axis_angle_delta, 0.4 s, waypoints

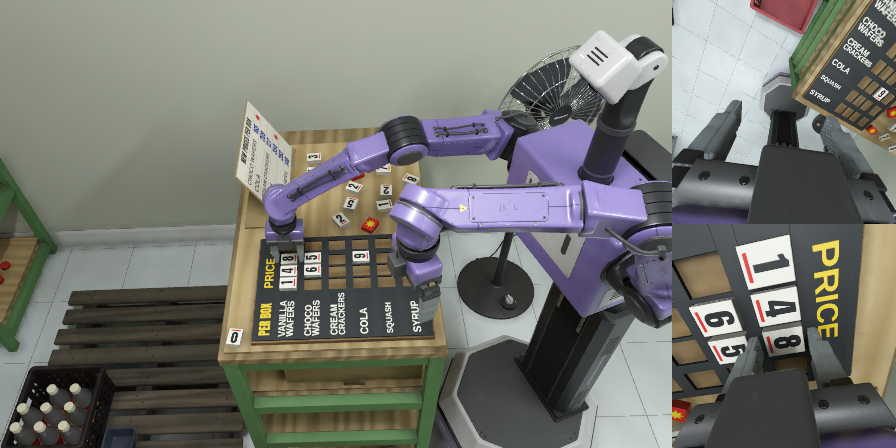R 630 -348 50, 0 0 -100, 94 -34 0, 54. L 500 100 404, 0 0 -100, 0 -100 0, 94. Base. Camera 801 624 1262, -20 -63 -75, -93 35 -5

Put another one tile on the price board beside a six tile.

right position: -3.6 -6.3 3.4; rotation: -0.07 -0.10 -0.99 1.1
left position: 0.0 0.0 0.0
base: 0.0 0.0 0.0
